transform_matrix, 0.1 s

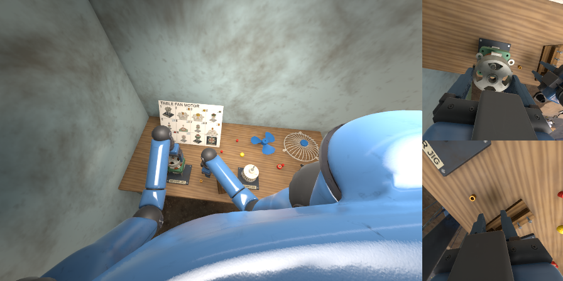R 407 -130 881, 0 0 -100, 71 -70 0, 36. L 504 40 1015, 0 0 -100, -46 -89 0, 84. Base. Camera 96 -24 1757, 50 -19 -84, -35 -94 0
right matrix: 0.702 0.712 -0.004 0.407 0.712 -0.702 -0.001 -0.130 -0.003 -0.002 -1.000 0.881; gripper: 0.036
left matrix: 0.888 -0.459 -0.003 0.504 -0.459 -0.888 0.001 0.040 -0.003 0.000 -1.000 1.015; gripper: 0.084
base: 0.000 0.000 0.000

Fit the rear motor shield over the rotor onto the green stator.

right matrix: 0.702 0.712 -0.003 0.407 0.712 -0.702 -0.001 -0.130 -0.003 -0.002 -1.000 0.881
left matrix: 0.888 -0.459 -0.002 0.504 -0.459 -0.888 0.001 0.040 -0.002 0.000 -1.000 1.010; gripper: 0.074
